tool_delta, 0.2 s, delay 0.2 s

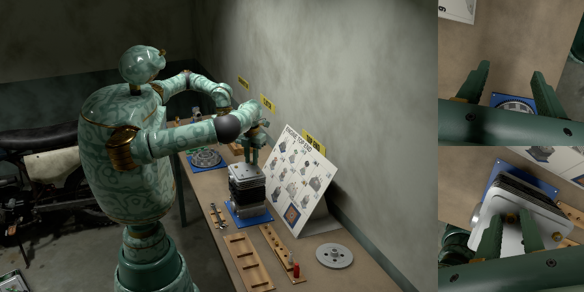R 82 767 1385, 0 100 0, 81 0 -59, 24. L -7 770 1581, 7 98 -20, -97 1 -26, 56. Base. Camera 976, -3 45 89, 100 6 0

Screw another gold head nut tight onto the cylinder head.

R499500500500500389496 L500500500
